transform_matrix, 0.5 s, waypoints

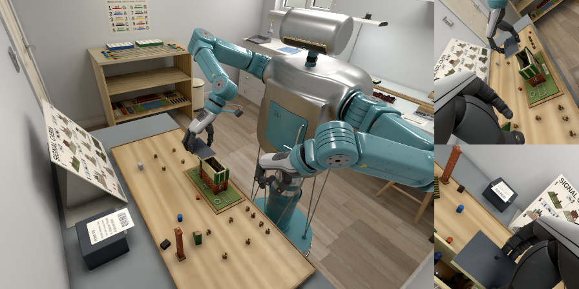R 506 -55 165, 0 0 -100, 100 1 0, 54, tips 15 9 124, 21 79 125, 4 79 126. L 482 264 232, 0 0 -100, -35 94 0, 12, tips 15 -27 125, 15 -66 126, 7 -43 74. Base. Camera 844 542 680, -46 -66 -59, -84 54 4
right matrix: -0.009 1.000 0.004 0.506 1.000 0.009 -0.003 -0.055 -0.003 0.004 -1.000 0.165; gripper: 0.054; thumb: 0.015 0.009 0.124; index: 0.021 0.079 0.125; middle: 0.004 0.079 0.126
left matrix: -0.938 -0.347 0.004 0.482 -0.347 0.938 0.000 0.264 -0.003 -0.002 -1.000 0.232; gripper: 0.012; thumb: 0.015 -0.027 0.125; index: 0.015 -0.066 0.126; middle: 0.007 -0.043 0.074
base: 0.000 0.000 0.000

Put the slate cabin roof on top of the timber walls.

right matrix: -0.010 1.000 0.003 0.483 1.000 0.010 -0.001 0.005 -0.001 0.003 -1.000 0.148; gripper: 0.040; thumb: 0.016 0.027 0.123; index: 0.021 0.068 0.124; middle: 0.004 0.073 0.124
left matrix: -0.937 -0.349 0.006 0.481 -0.349 0.937 0.000 0.264 -0.005 -0.002 -1.000 0.232; middle: 0.006 -0.044 0.074
